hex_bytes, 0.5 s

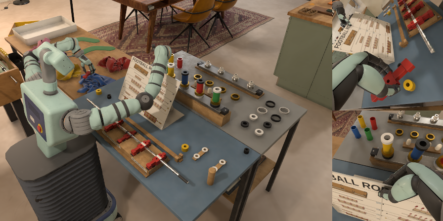R -67 850 1393, -67 72 21, 71 52 48, 0, tips 13 31 104, 19 40 105, 4 43 104. L -493 931 1507, 0 100 0, -93 0 37, 28, tips 13 -19 104, 17 -59 105, 3 -59 105. Base. Camera 1089, 0 64 77, 100 0 0

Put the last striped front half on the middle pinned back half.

7FD805805800800800EF77D573283380D86682A7FE84F816800800800800800800D88800800800800800800800800800800800800
